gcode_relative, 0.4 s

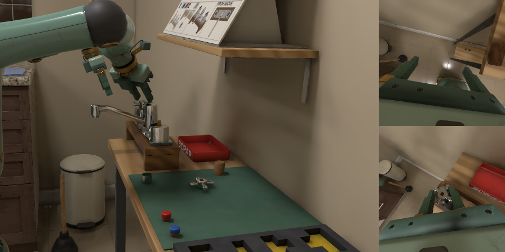R 551 51 140, 46 45 -77, 69 -73 -1, 36. L 473 309 119, 34 0 -94, 0 -100 0, 110. Base. Camera 298 -1183 385, 30 92 -25, 95 -30 4

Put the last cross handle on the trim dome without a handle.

T1 G91 G1 X-11.2 Y-42.9 Z25.5 A-0.1 B0.3 C-7.3 S36.0
